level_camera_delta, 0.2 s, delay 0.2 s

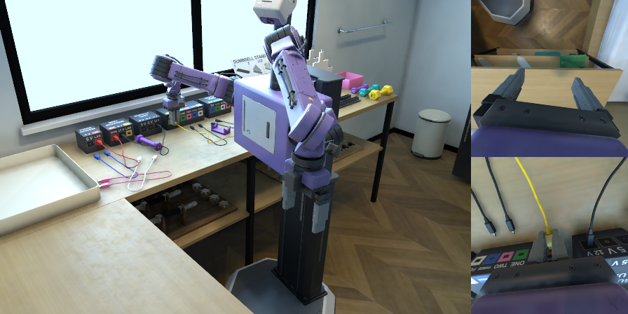R -294 746 1874, -3 100 4, -76 0 -65, 15. L 151 523 762, 0 100 0, 51 0 -86, 94. Base. Camera 801, 0 45 89, 100 0 0

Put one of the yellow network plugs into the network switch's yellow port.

R484501520503500502485 L500500500 B500500500
